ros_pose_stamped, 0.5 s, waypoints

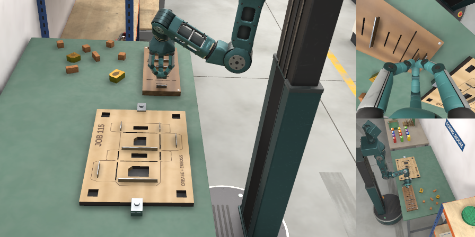R 330 -131 71, 0 0 -100, -1 100 0, 0, tips 0 -10 152, 5 3 151, -5 3 150. Base. Camera 375 1215 853, -7 -80 -59, -100 4 6
pose: {position: {x: 0.3302, y: -0.1308, z: 0.0713}, orientation: {x: 0.003, y: -1.000, z: 0.000, w: 0.000}}
gripper: {position: 0.0000}
thumb: {thumb_x: 0.0000, thumb_y: -0.0097, thumb_z: 0.1522}
index: {index_x: 0.0053, index_y: 0.0031, index_z: 0.1512}
middle: {middle_x: -0.0054, middle_y: 0.0031, middle_z: 0.1504}
base: {forward: 0.0000, left: 0.0000, turn_left: 0.000}

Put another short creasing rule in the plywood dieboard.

pose: {position: {x: 0.3422, y: -0.0139, z: 0.0793}, orientation: {x: 0.252, y: -0.968, z: 0.000, w: 0.000}}
gripper: {position: 0.0427}
thumb: {thumb_x: 0.0000, thumb_y: 0.0225, thumb_z: 0.1285}
index: {index_x: -0.0287, index_y: -0.0159, index_z: 0.1172}
middle: {middle_x: 0.0282, middle_y: -0.0161, middle_z: 0.1170}
